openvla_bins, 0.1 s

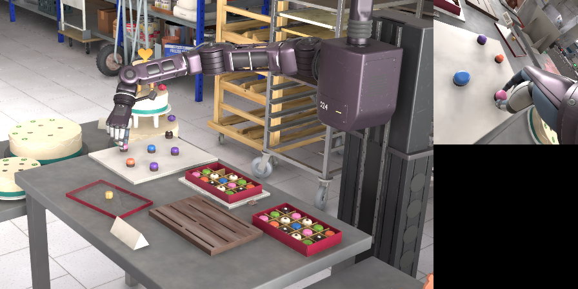R -275 0 2128, -3 93 37, -20 35 -91, 11, tips 13 22 104, 13 55 105, 5 37 60, -8 34 53, -18 33 48. Base. Camera 828, 3 -93 -37

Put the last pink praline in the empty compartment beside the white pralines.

128 127 127 128 128 128 0 128 128 128 128 128 128 128 128 128 128 128 128 128 128 128 128 128 128
